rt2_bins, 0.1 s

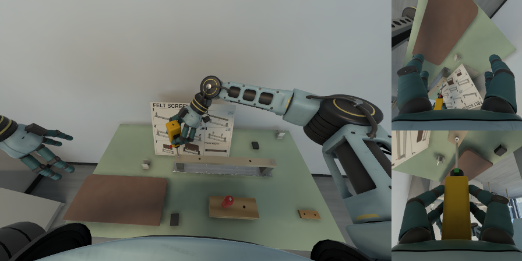R 417 98 277, -33 58 -74, -86 -51 -1, 35, tips 18 -26 130, 19 26 131, -19 26 131, -19 -25 131. L 302 430 312, 10 -15 -98, 82 58 0, 112, tips 19 66 131, 19 -66 131, -19 -66 131, -19 66 131. Base. Camera 129 6 678, 63 3 -78, 5 -100 0

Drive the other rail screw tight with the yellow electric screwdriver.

0 128 128 127 128 128 128 209 128 128 128 128 128 128 128 128 128 128 128 128 128 128 128 128 128 128 0 128 128 128 128 128 128 128 128 128 128 128 128 128 128 128
